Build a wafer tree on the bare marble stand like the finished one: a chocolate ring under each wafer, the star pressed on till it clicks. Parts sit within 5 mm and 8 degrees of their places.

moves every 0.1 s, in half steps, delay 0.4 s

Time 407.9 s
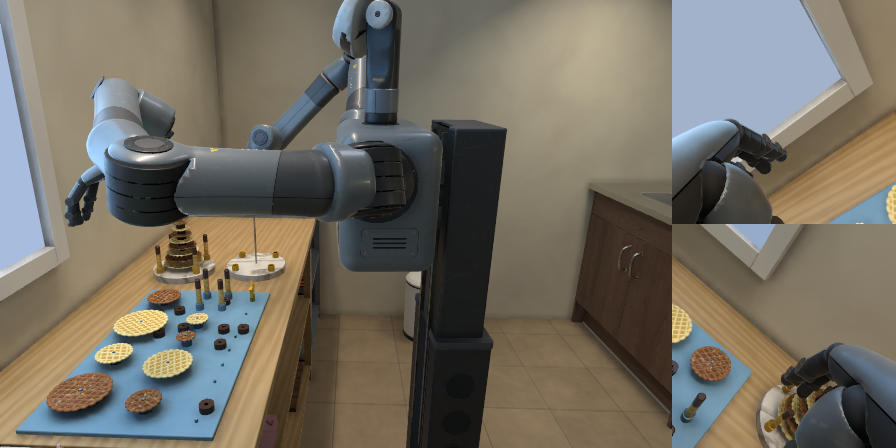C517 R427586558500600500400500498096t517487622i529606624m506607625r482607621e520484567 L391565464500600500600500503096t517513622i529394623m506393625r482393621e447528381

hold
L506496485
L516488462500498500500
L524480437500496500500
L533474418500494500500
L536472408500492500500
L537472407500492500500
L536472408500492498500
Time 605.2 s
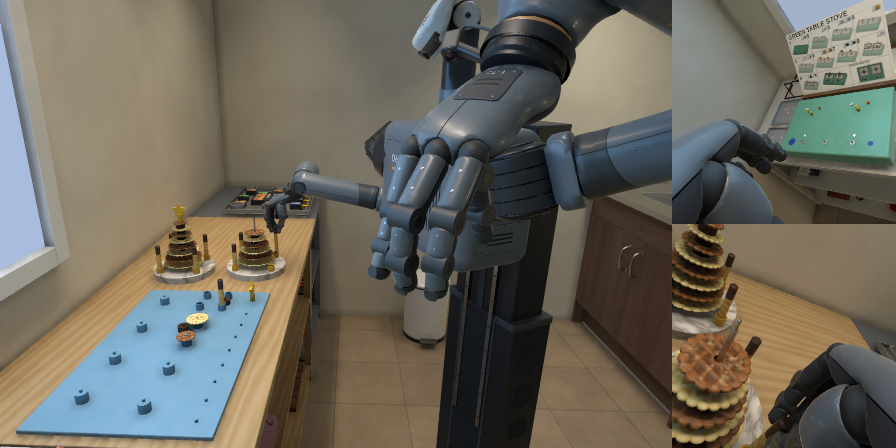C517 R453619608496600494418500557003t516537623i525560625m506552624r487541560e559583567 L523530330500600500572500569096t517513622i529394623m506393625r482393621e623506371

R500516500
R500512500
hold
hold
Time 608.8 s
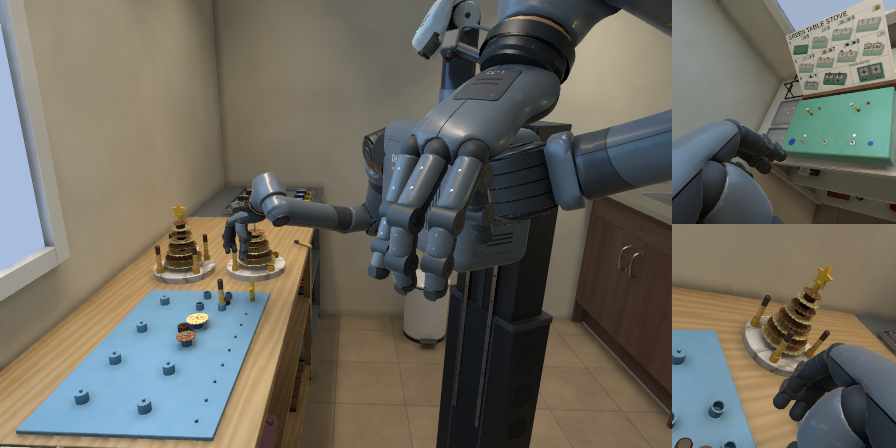C517 R434614531489599495437497577044t517516624i526577625m506577624r487540567e527596560 L523530330500600500572500569096t517513622i529394623m506393625r482393621e623506371

hold
hold
hold
hold
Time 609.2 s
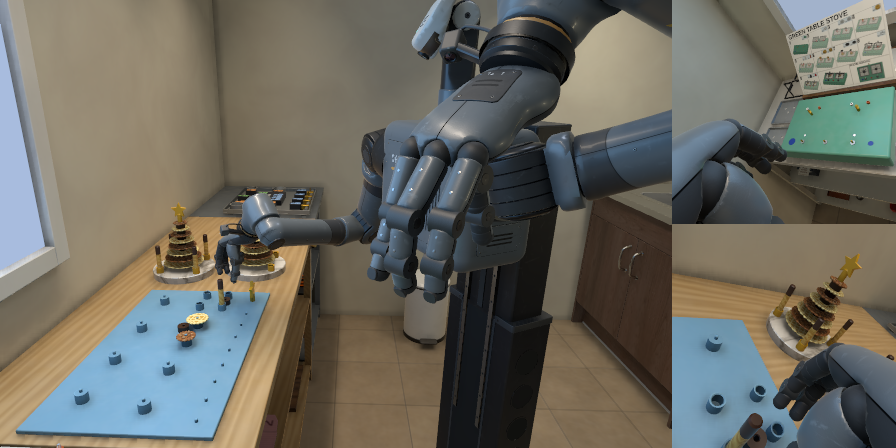C517 R432623523489599495438497578044t517516624i526577625m506577624r487540567e525598557 L523530330500600500572500569096t517513622i529394623m506393625r482393621e623507371

R498500500t500501500i500498500
R488506496500498502500t500505500i499494500m500495500
R477514490
R475516490t499505500i499494499m500495500
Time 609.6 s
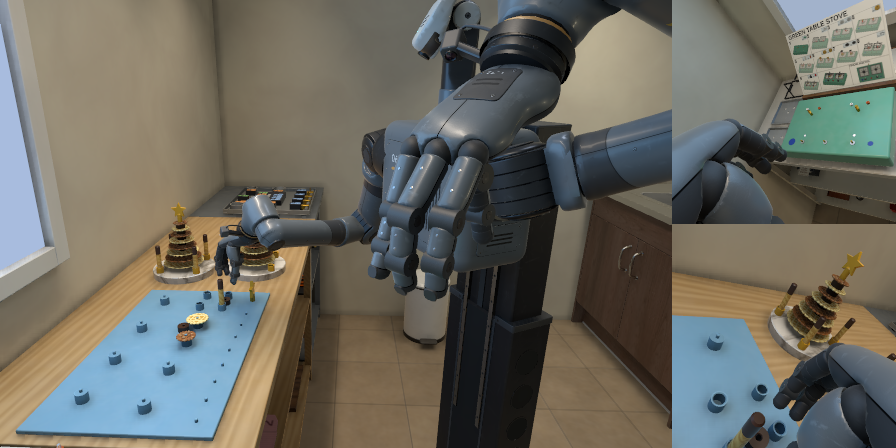C517 R432623523489599495438497578044t517516624i526577625m506577624r487540567e525598557 L523530330500600500572500569096t517513622i529394623m506393625r482393621e623507371

R481516491t499504500i499493499m500495500
R490514496t500504500m500495500
R498508500t500504500m500495500
Rt500504500i500496500m500495500
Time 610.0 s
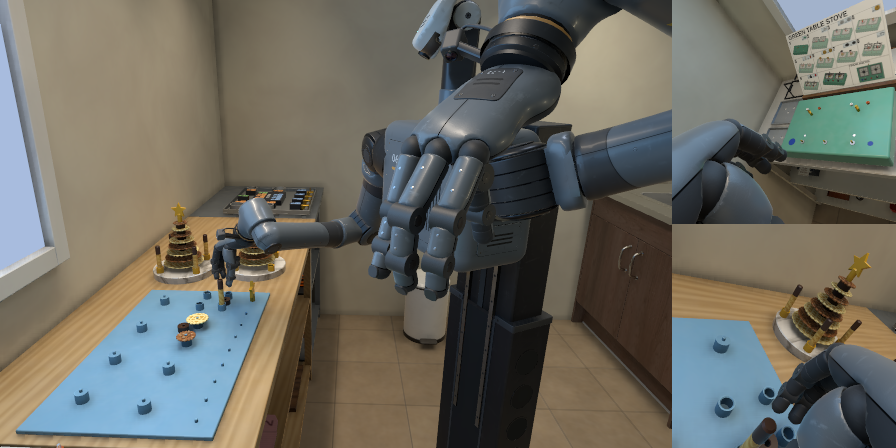C517 R428625522488599495437497578035t517521624i526571625m506572624r487540567e522598556 L523530330500600500572500569096t517513622i529394623m506393625r482393621e623507371

Rt500504500m500495500
R500502500t500505500i500497500m500495500
Rt500505500i500496500m500495500
R500500500t500505500m500495500
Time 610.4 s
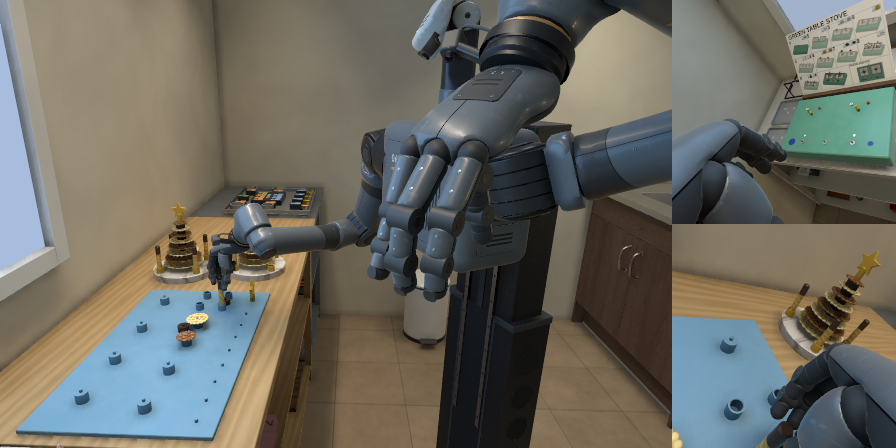C517 R427627521488599495437497578024t517525624i525565624m506566624r487540567e521599555 L523530330500600500572500569096t517513622i529394623m506393625r482393621e623507371

Rt500505500i500496500m500495500
Rt500505500i500496500m500495500
Rt500505500i500496500m500495500
Rt500500499i500501500m500495500
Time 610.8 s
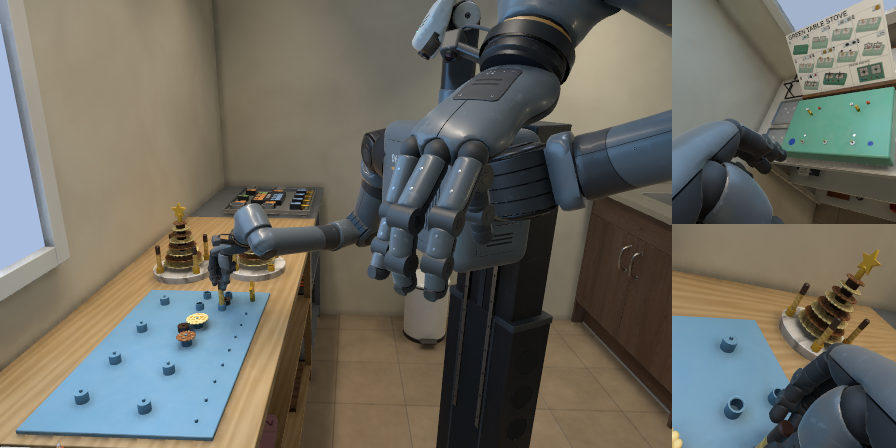C517 R427627521488599495437497578013t517531624i525561624m506560625r487540567e521599555 L523530330500600500572500569096t517513622i529394623m506393625r482393621e623507371

Rt500504498i500499499m500499499
Rt501507498i500498499m500499498r500500497
Rt500505499m500501499
Rm500499499r500500497
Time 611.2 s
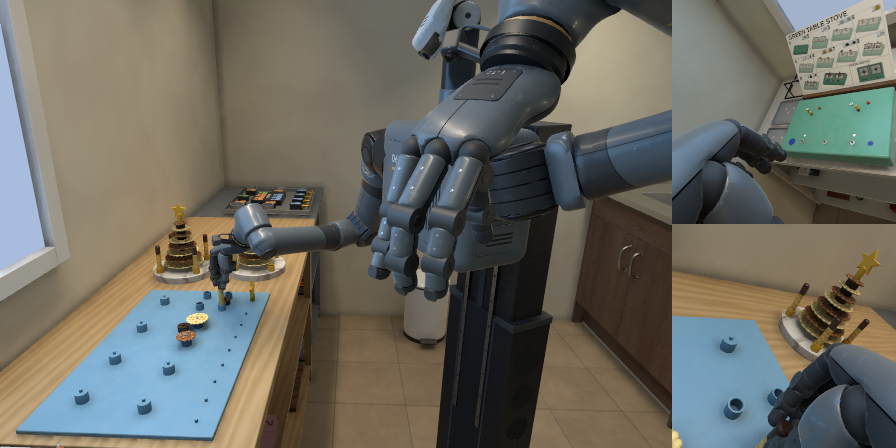C517 R427627521488599495437497578007t517533624i524558625m506556625r487540567e521599555 L523530330500600500572500569096t517513622i529394623m506393625r482393621e623507371

Rr500500497
R500498500r500501498
R500492500
R500482500
